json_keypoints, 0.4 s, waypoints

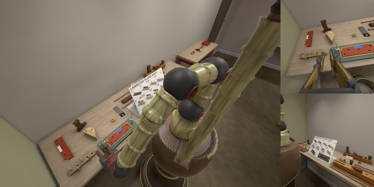R 397 356 139, 73 -16 -66, -29 -95 -9, 18. Base. Camera 50 516 914, 36 -63 -69, -86 -51 2
{"arm": {"points": [309.4, 375.7, 217.8, 403.0, 374.0, 140.4, 391.8, 337.8, 137.0]}, "base": [0.0, 0.0, 0.000]}

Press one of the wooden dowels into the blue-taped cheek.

{"arm": {"points": [318.9, 390.2, 176.6, 415.7, 388.7, 103.2, 407.3, 351.6, 102.7]}}
